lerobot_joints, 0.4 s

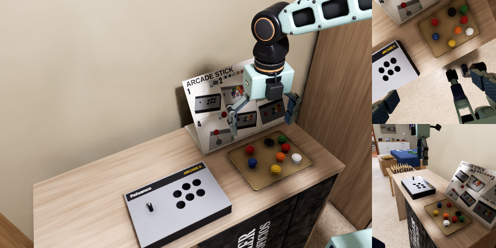R joints -29 7 4 110 -1 63 34, 371 221 312, 0 0 -100, 0 -100 0, 138. Torso joints 343. Base. Camera -114 461 817, 74 -6 -67, -17 -98 -10
{"j1.pos": -29.2, "j2.pos": 7.3, "j3.pos": 4.1, "j4.pos": 109.6, "j5.pos": -0.6, "j6.pos": 63.2, "j7.pos": 33.6, "grip.pos": 100, "t1.pos": 343.0, "forward.pos": 0.0, "left.pos": 0.0, "turn_left.pos": 0.0}

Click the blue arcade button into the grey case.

{"j1.pos": -28.2, "j2.pos": 8.2, "j3.pos": 3.7, "j4.pos": 110.7, "j5.pos": -0.6, "j6.pos": 61.1, "j7.pos": 31.1, "grip.pos": 100, "t1.pos": 342.9, "forward.pos": 0.0, "left.pos": 0.0, "turn_left.pos": 0.0}
